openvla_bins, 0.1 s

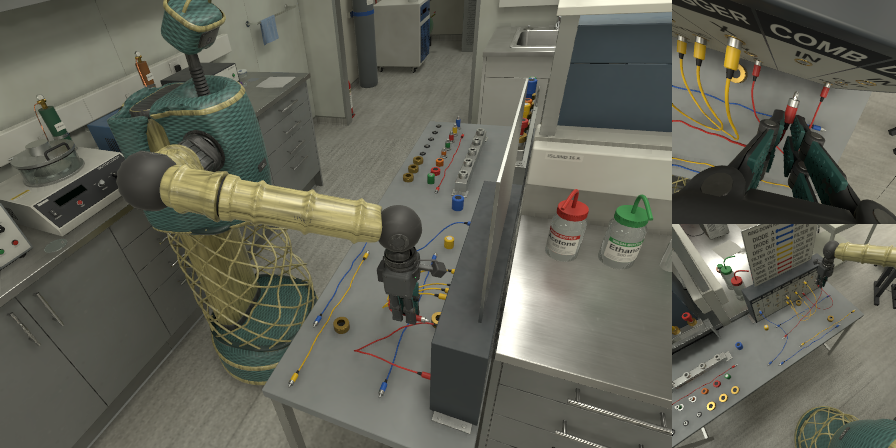R 152 189 900, 16 79 59, -41 59 -69, 11. Camera 875, -12 -79 -60

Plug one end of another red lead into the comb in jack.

135 128 126 128 128 128 0
